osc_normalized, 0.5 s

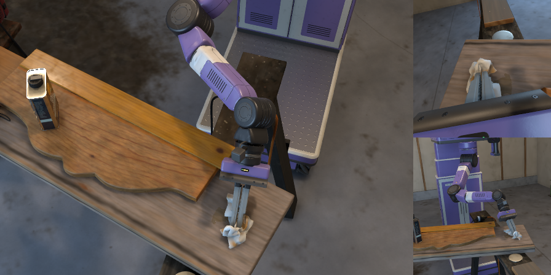R 1029 78 817, 74 7 -67, 10 -99 0, 3. Camera 1563 176 1959, -54 -17 -83, -30 95 0

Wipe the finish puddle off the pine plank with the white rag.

[-0.146, -0.090, -0.005, 0.000, 0.000, 0.000, 0.91]
